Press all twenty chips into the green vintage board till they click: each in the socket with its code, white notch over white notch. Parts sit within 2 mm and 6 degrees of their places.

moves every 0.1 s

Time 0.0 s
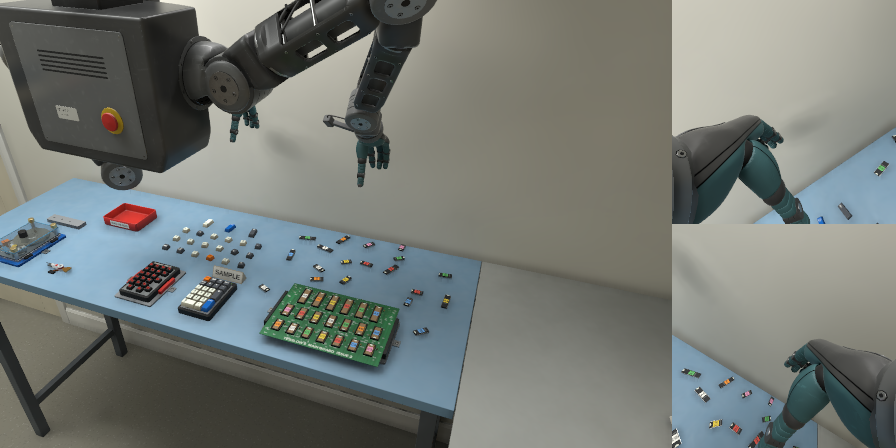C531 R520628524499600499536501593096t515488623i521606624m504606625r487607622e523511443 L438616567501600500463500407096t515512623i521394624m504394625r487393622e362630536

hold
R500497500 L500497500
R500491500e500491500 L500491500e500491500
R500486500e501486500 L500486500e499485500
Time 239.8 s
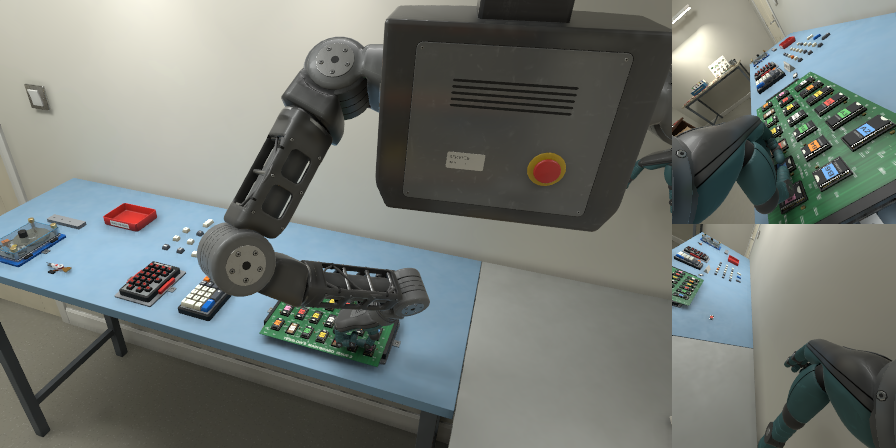C531 R672622484500600500440500580096t515488623i521606624m504606625r487607622e691504412 L513693441500600500595500469000t517465604i520446603m506456571r490460564e463605399

Li501507500m500500497r500500497
L499504500t501493497i500504501r500500498
L499495500t501499499i499497503m500500501r500500501e496499502
L499485501t500506501i497487505m500501504r500500504e493496501
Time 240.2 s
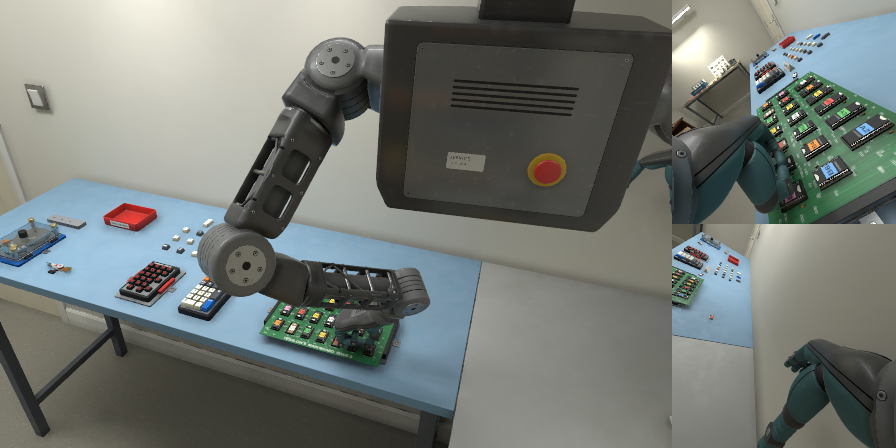C531 R673622484500600500440500580096t515488623i521606624m504606625r487607622e691504412 L513693441501600500595499469000t518463604i520449604m506456569r490460561e463605400

L498477501t500509502i498484504m500500505r500500505e492493499
L500480500i498489502m500500503
L500488499m500500502
L500495500m500500501
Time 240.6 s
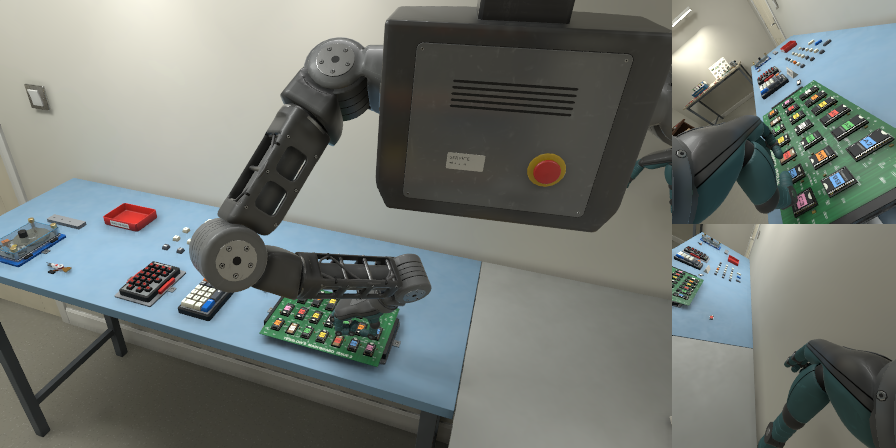C531 R672622484500600500440500580096t515488623i521606624m504606625r487607622e691504411 L512685441501600500595499468011t518472606i517434608m506457574r490460566e460602399

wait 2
L500500500
hold
B501504500
B502516500
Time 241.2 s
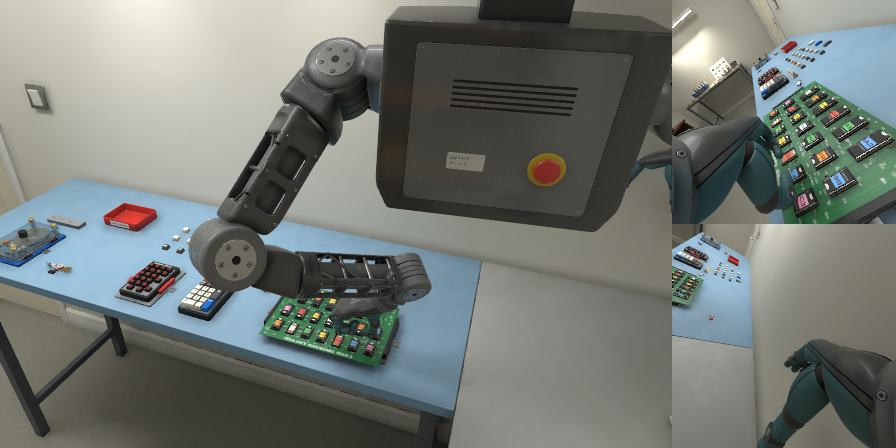C531 R672622485500600500440500580096t515488623i521606624m504606625r487607622e691504412 L512685441501600500595499468012t518472606i517434608m506457574r490460566e460602399

B504532500
B506545500
B506551500
B506550500
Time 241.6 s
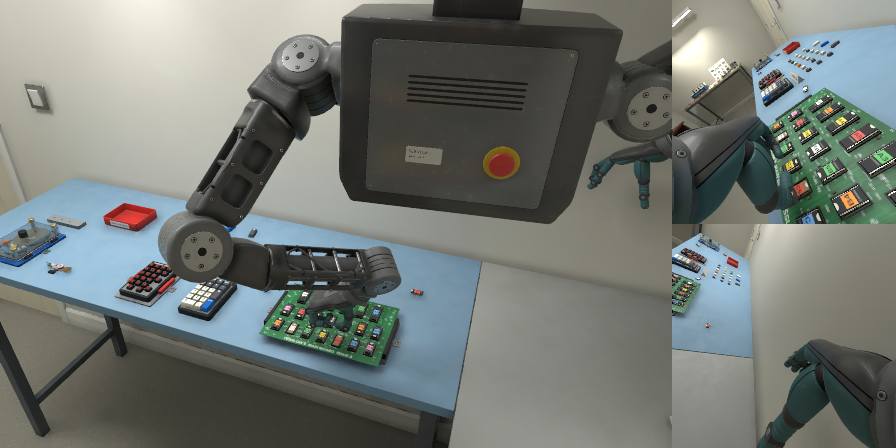C531 R656622491500600500440500580096t515488623i521606624m504606625r487607622e675504417 L496685447500600500595500468012t518472606i517434608m506457574r490460566e444602405

B505542500
B503528500
B502511500
hold
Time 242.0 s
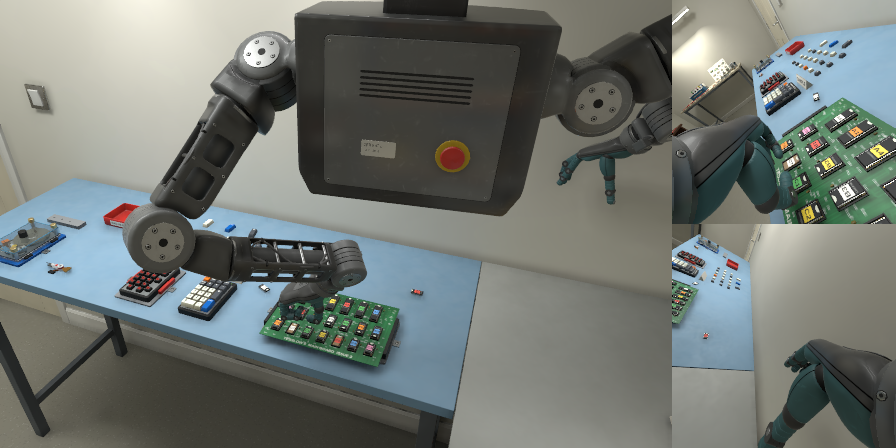C531 R643622495500600500440500580096t515488623i521606624m504606625r487607622e662504422 L483685452500600500595500468012t518472606i517433608m506457574r490460566e431602409

hold
hold
hold
hold
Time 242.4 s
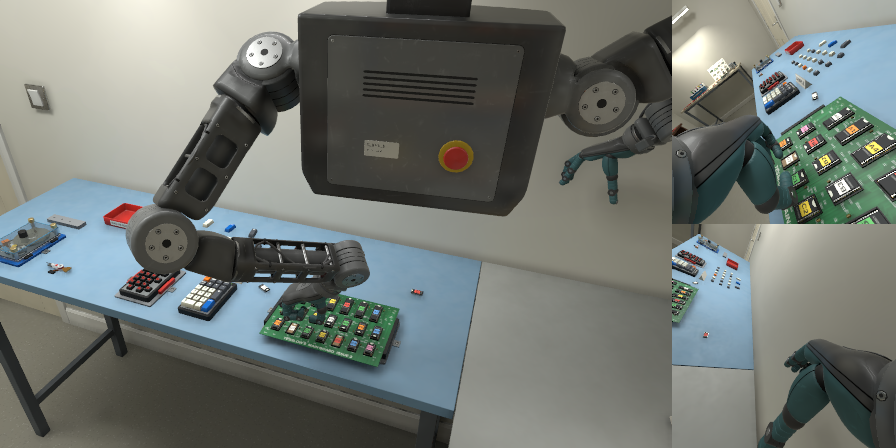C531 R645622495500600500440500580096t515488623i521606624m504606625r487607622e663504422 L485685451500600500595500468012t518472606i517433608m506457574r490460566e432602409

hold
hold
hold
L500500501500502500500
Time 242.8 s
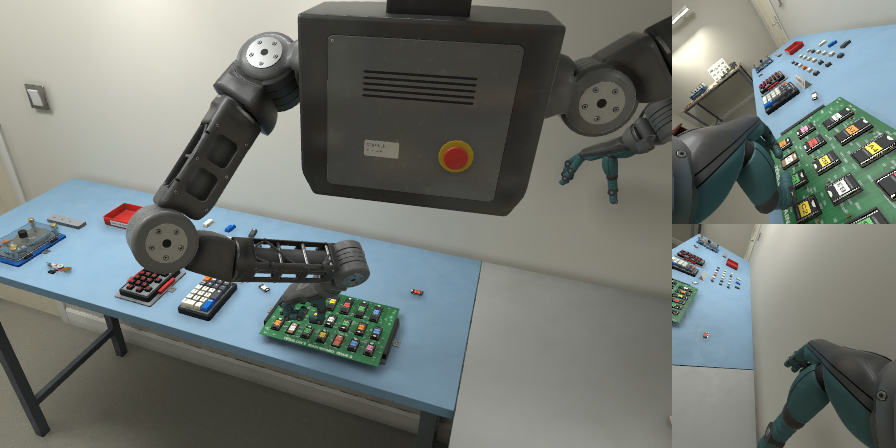C531 R645622495500600500440500580096t515488623i521606624m504606625r487607622e663504422 L485685451500600500595500468012t518472606i517433608m506457574r490460566e432602409

L497500506500509501500
L492501514501519502500
L486500526502532502500
L482500533502542502500e454485546
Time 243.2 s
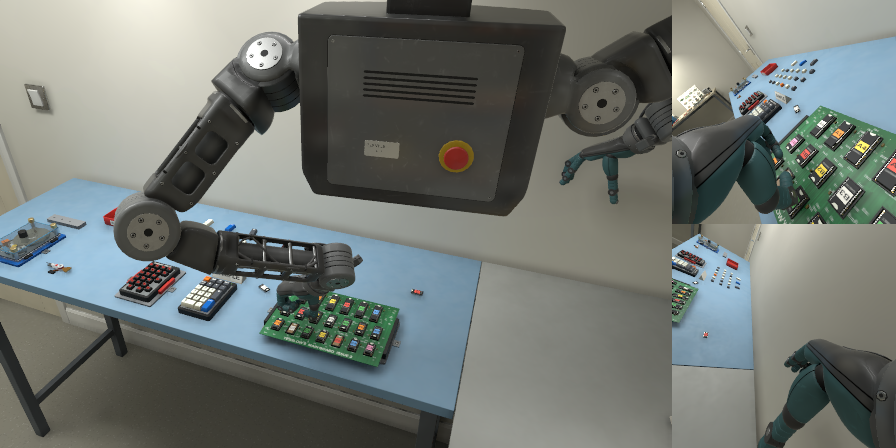C531 R645622495500600500440500580096t515488623i521606624m504606625r487607622e663504422 L480685459498600502578503437012t518472606i517433608m506457574r490460566e424601416

L479499537502546502500
L479499537502545502500
L479499536502544501500
L478499535502544500500
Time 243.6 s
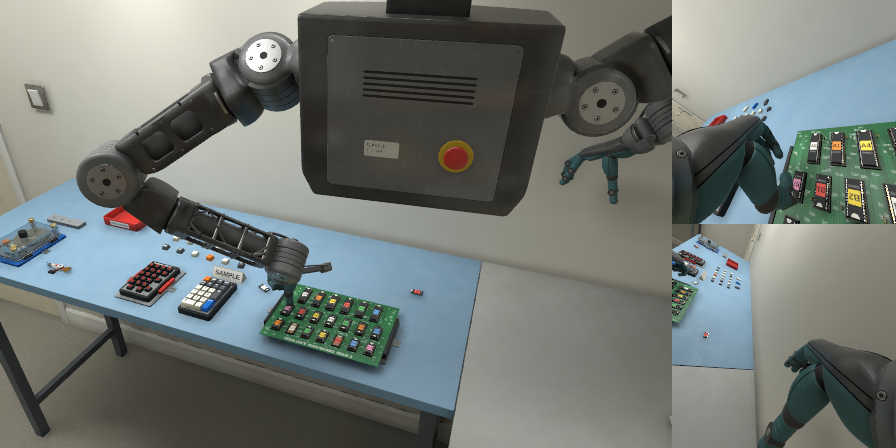C531 R645622495500600500440500580096t515488623i521606624m504606625r487607622e663504422 L471685475498600507523507403012t518472606i517433608m506457574r490460566e405588439

L477499534501543499500
L478501532500542499500
L478504532499541500500
L478508530498540500500
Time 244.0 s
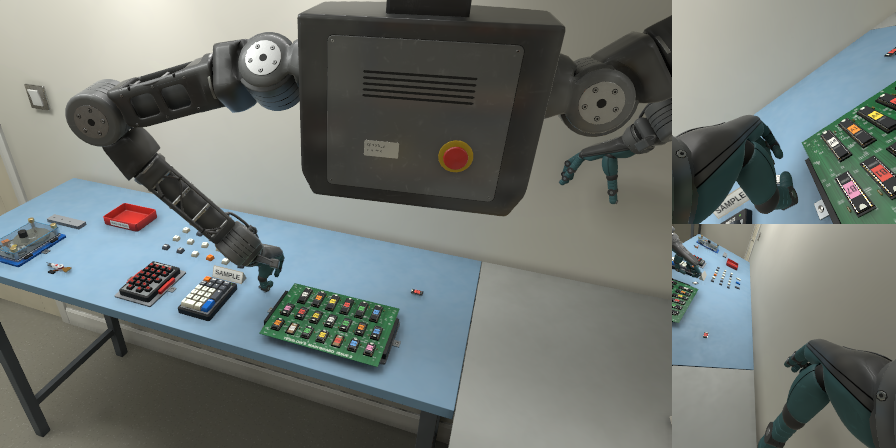C531 R644622495500600500440500580096t515488623i521606624m504606625r487607622e663504422 L462686488503600506462507408012t518472606i517433608m506457574r490460566e396569461

L481510526497535501500
L485511519497527502500
L491509512496517502500
L495506506496509502500
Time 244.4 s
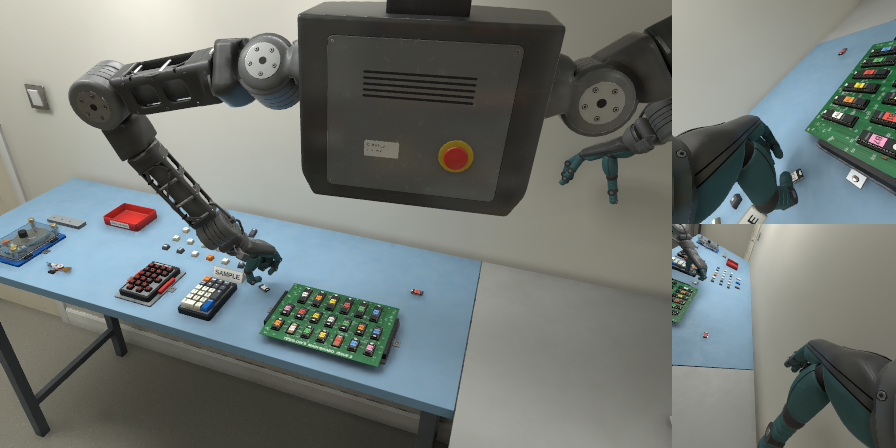C531 R644622495500600500440500580096t515488623i521606624m504606625r487607622e663504422 L456690496502600501433501426012t518472606i517433608m506457574r490460566e395563468

L498503503498504502500
hold
L501500499500500500500
hold
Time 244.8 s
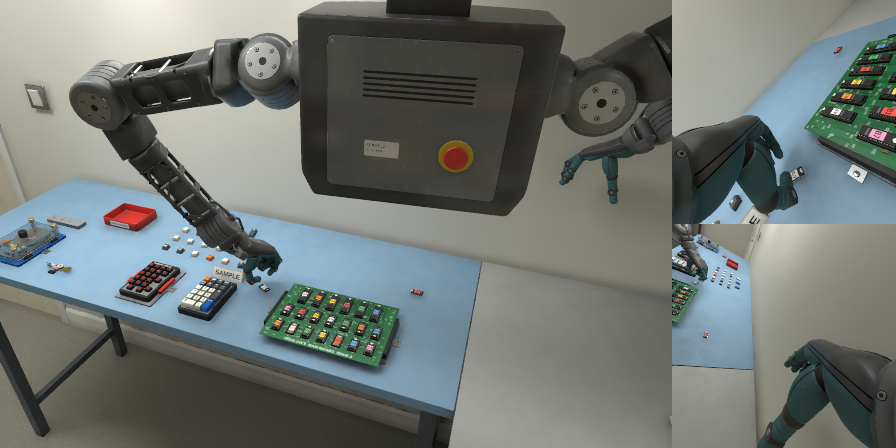C531 R644622495500600500440500580096t515488623i521606624m504606625r487607622e663504422 L456690496500600500431500428012t518472606i517433608m506457574r490460566e395563469

L500500500
hold
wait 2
L500510500
L500520500
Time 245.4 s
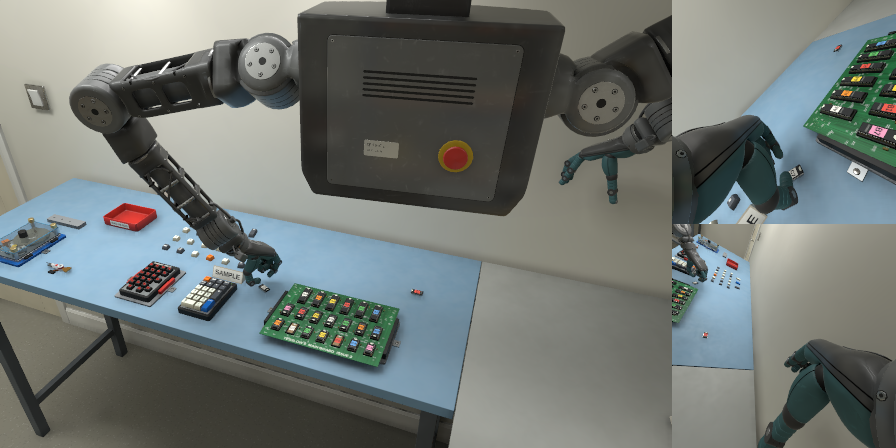C531 R644622495500600500440500580096t515488623i521606624m504606625r487607622e663504422 L456693496500600500431500428012t518472606i517433608m506457574r490460566e395565468

L501521500
L500517500
L499511501
L500506500
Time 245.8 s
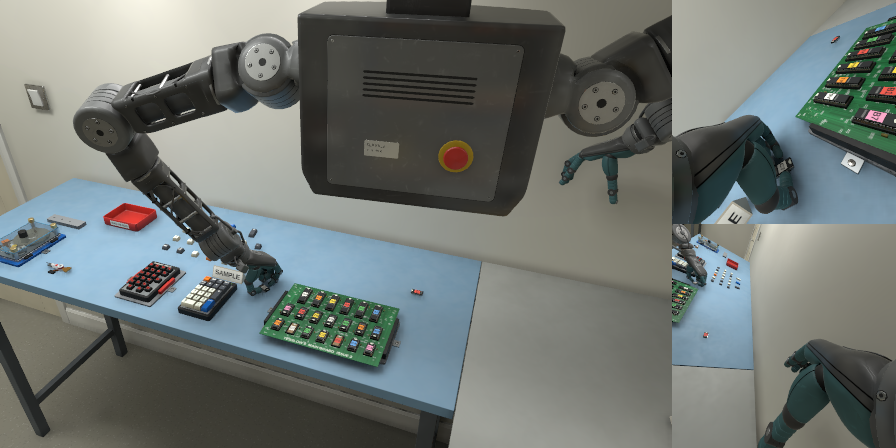C531 R644622495500600500440500580096t515488623i521606624m504606625r487607622e663504422 L456699496500600500431500428012t518472606i517433608m506457574r490460566e397572463

L500502500
L500501500
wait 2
Lt500495500i501504501
hold
